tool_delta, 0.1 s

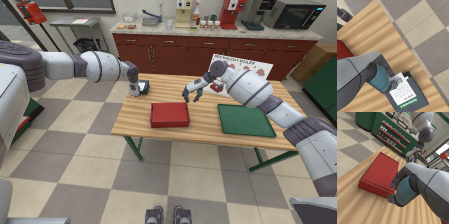R 155 571 549, 0 100 0, -100 0 9, 24, tips 21 36 153, 30 80 155, 6 81 155. L -243 636 723, 8 67 74, 7 -74 67, 0, tips 21 -41 153, 25 -68 155, 8 -54 93. Base. Head 0 52. Camera 715, 0 79 62, 100 0 0

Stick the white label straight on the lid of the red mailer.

R500500500500500500501t500499499i500501500m500500500 L500500500t501495499i501504498m500500497 B500500500
